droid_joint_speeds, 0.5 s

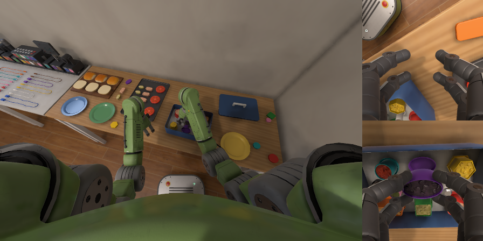R joints -23 2 32 83 109 160 59, 466 -33 145, 0 0 -100, 29 96 0, 27, tips 19 -21 146, 18 21 146, -18 22 145, -18 -22 146. L joints 3 -19 46 87 117 151 -22, 429 218 123, 0 0 -100, 72 69 0, 34, tips 19 25 147, 18 -25 146, -18 -25 147, -18 25 146. Torso joints 751. Base. Head 0 60. Camera 99 1 820, 49 0 -87, 0 -100 0

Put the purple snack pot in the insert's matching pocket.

[-0.01, 0.13, -0.44, 0.16, 0.36, -0.41, 0.36, 0.91, 0.000, 0.000, 0.000, 0.000, 0.000, 0.000, 0.000, 0.000, 0.000, 0.000, 0.000, 0.000, 0.00, 0.00, 0.00, 0.00, 0.00, 0.00, 0.00, 0.73, 0.000, 0.000, 0.000, 0.000, 0.000, 0.000, 0.000, 0.000, 0.000, 0.000, 0.000, 0.000, 0.000, 0.000, 0.000, 0.000, 0.00, 0.00]
